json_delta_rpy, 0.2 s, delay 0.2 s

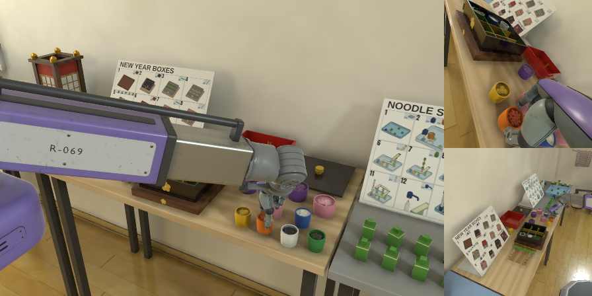R 545 -339 51, -1 -1 -100, 84 54 -1, 20, tips 15 20 122, 15 73 123, 6 36 86, -9 31 78, -18 32 70. Base. Camera -168 -598 619, 79 42 -45, 47 -88 0

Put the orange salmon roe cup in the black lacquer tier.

{"arm": {"position": {"x": 7.9, "y": 26.1, "z": 27.8}, "grip": 0.05, "thumb": {"thumb_x": -0.9, "thumb_y": -2.5, "thumb_z": 0.0}, "index": {"index_x": -0.8, "index_y": 3.3, "index_z": -0.1}, "middle": {"middle_x": 0.0, "middle_y": -0.6, "middle_z": -3.2}, "ring": {"ring_x": 0.2, "ring_y": -0.6, "ring_z": -3.0}, "little": {"little_x": -0.5, "little_y": -0.3, "little_z": -2.1}}}
